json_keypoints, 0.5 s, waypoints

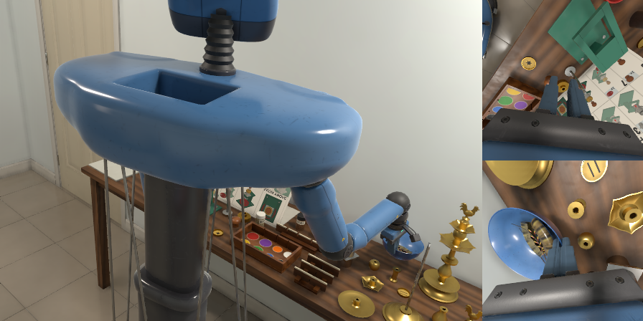R 604 -461 106, 25 -13 -96, -86 42 -28, 3. L 492 242 191, 32 2 -95, 88 36 31, 20. Base. Camera -737 -410 965, 83 36 -43, 44 -90 9
{"right": {"points": [573.4, -445.1, 220.8, 613.7, -465.4, 109.0, 593.8, -455.6, 102.4]}, "left": {"points": [453.8, 240.0, 304.7, 509.9, 249.2, 197.2, 475.0, 235.0, 185.1]}, "base": [0.0, 0.0, 0.000]}

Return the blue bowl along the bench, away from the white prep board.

{"right": {"points": [572.9, -445.5, 172.4, 611.6, -466.6, 60.3, 593.2, -457.4, 54.2]}, "left": {"points": [453.6, 240.1, 304.8, 509.7, 249.3, 197.3, 474.8, 235.1, 185.2]}}
